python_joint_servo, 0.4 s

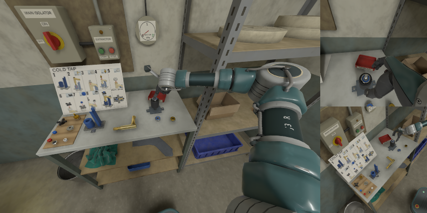R joints 110 50 -113 105 -123 65 -64, 642 -178 149, 29 32 -90, 74 -67 0, 70, tips 15 4 124, 24 89 126, 7 90 125, -10 40 66, -22 39 59. Torso joints 615. Camera 134 -29 523, 71 -23 -67, -31 -95 0
arm.servo_j([1.925, 0.865, -1.964, 1.825, -2.144, 1.137, -1.112])
arm.gripper.move(0.070)
arm.move_thumb(0.015, 0.004, 0.124)
arm.move_index(0.024, 0.089, 0.126)
arm.move_middle(0.007, 0.090, 0.125)
arm.move_ring(-0.010, 0.040, 0.066)
arm.move_little(-0.022, 0.039, 0.059)
torso.move(0.615)

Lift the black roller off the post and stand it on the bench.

arm.servo_j([1.883, 0.821, -1.942, 1.773, -2.192, 1.109, -1.013])
arm.gripper.move(0.071)
arm.move_ring(-0.010, 0.041, 0.065)
arm.move_little(-0.021, 0.039, 0.060)
